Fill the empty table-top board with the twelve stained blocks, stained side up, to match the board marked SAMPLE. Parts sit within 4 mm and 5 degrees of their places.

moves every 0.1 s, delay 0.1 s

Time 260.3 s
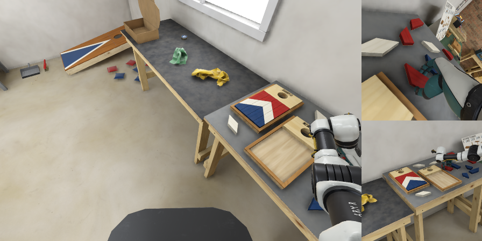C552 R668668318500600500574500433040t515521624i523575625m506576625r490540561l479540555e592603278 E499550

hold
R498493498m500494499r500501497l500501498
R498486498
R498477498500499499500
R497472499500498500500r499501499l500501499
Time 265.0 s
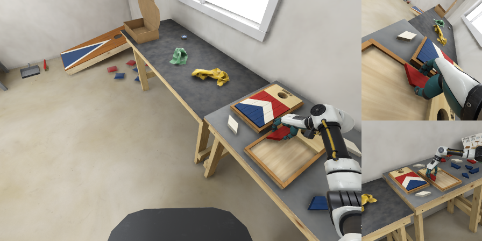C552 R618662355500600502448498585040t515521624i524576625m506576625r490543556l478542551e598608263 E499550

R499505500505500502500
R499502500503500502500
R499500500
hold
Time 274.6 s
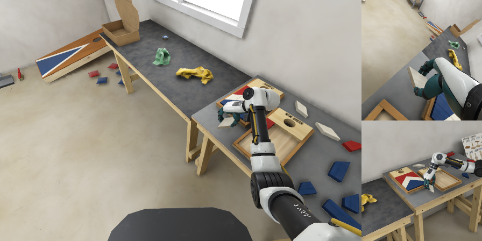C552 R557656369500600500423500563040t515519624i524573625m507573625r490543556l478541551e562621278 E499550

B501502438
B501501449
B501501464
R499498500 B500500483
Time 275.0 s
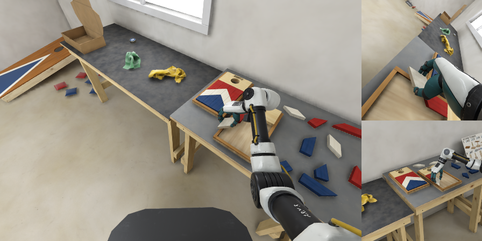C552 R557656369500600500423500563039t516519624i524573625m507573625r490543556l478541551e562621279 E499550

hold
hold
hold
R499507499 B500500500
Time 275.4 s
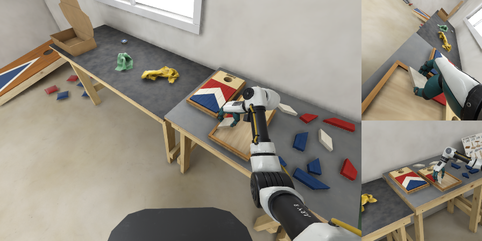C552 R557656369500600500423500563039t516519624i524573625m507573625r490543556l478541551e561621280 E499550

R499515500500500499500
R501515503
R501508506
R502503506502500501500
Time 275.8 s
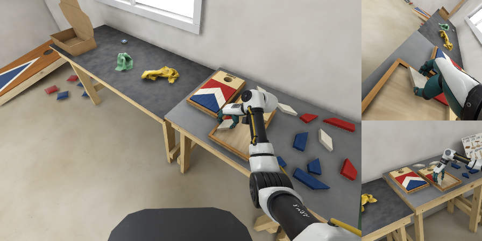C552 R557661370500600499423501563039t516519624i524573626m507573625r490543556l478541551e560621280 E499550

R501504502502500503500
R500505500503500504500
R499505499503500504500
R498503499503500502500
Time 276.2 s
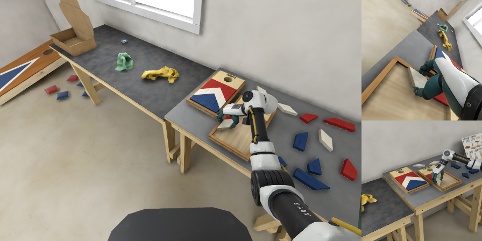C552 R558663372497600502423497563039t516519624i524573626m507573625r490543556l478541551e561620281 E499550

hold
hold
hold
hold
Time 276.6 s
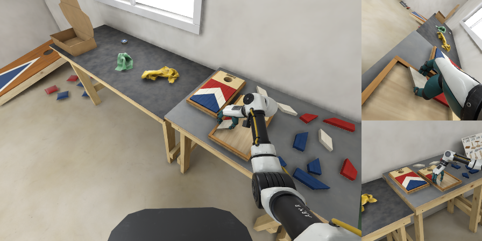C552 R557664372495600504423494563039t516519624i524573625m507573625r490543556l478541551e562621280 E499550

Rt500511498i499494499m499495499
Rt500504500i500498500m500498500
Rt500499500i500501500m500501500
Rt500497500i500503500m500503500
Rt500496500i500504500m500504500
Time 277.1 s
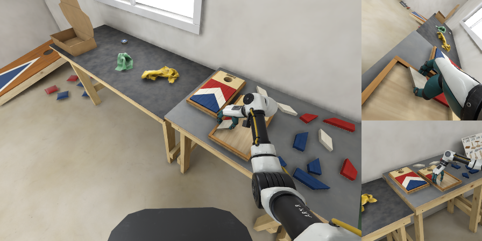C552 R557664372495600504423494563042t516517624i524575626m507575625r490543556l478541551e562621280 E499550

hold
Rt500499500i500503500r500499502l500499502
Rm500501500r500498506l501498505
R500497499t499499500i500502500m500502500r500499505l500499504
